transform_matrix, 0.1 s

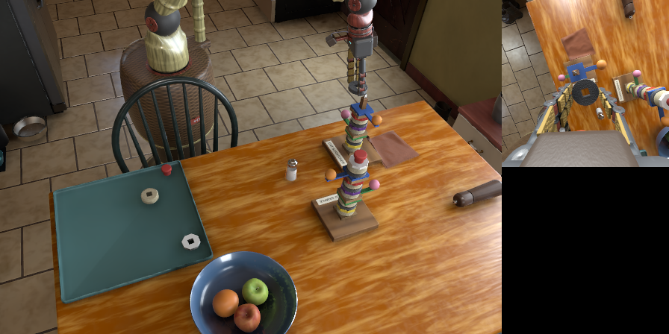R 740 268 338, 8 14 -99, 84 -55 -1, 57. Base. Camera 1381 -678 1130, -53 43 -73, 63 78 1
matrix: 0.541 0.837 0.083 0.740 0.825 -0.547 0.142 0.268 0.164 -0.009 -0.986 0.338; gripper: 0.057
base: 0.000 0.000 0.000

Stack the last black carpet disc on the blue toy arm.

matrix: 0.554 0.827 0.092 0.743 0.814 -0.562 0.148 0.313 0.174 -0.007 -0.985 0.339; gripper: 0.047
